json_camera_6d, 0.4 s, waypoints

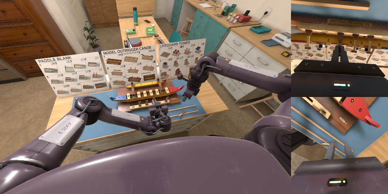R 268 6 657, 0 54 84, 56 -69 45, 30. L 60 31 670, -17 -49 85, -98 16 -10, 5. Base. Camera 683, 0 -54 -84
{"right": {"position": [0.268, 0.006, 0.657], "rotation": [-0.826, -0.474, 0.306, 0.564, -0.693, 0.449], "gripper": 0.030}, "left": {"position": [0.060, 0.031, 0.670], "rotation": [0.087, 0.855, 0.511, -0.981, 0.162, -0.104], "gripper": 0.005}, "base": [0.000, 0.000, 0.000]}

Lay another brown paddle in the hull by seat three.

{"right": {"position": [0.268, 0.006, 0.658], "rotation": [-0.826, -0.474, 0.306, 0.564, -0.693, 0.448], "gripper": 0.030}, "left": {"position": [0.060, 0.034, 0.674], "rotation": [0.083, 0.856, 0.510, -0.983, 0.156, -0.102], "gripper": 0.000}, "base": [0.000, 0.000, 0.000]}
